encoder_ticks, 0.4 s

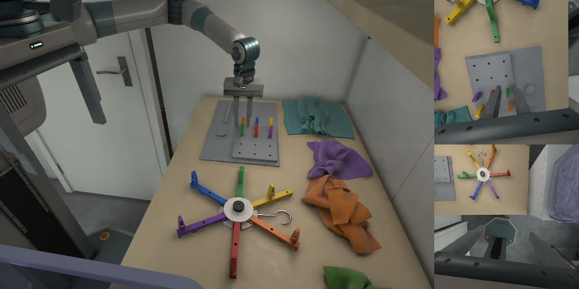R joints 123 25 -96 124 -61 80 -85, 411 -52 358, 0 0 -100, 0 -100 0, 128. L joints 96 63 -110 96 91 -74 -48, 589 458 103, 0 0 -100, -99 -16 0, 30. Torso joints 776. Base. Camera 753 -278 592, -27 74 -62, 95 32 -3
3450,2331,951,3463,1360,2962,1084,128,3136,2762,795,3143,3081,1202,1505,30,776,0,0,2048

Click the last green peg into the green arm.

3449,2332,951,3463,1359,2961,1083,128,3128,2790,792,3122,3077,1208,1459,30,777,0,0,2048
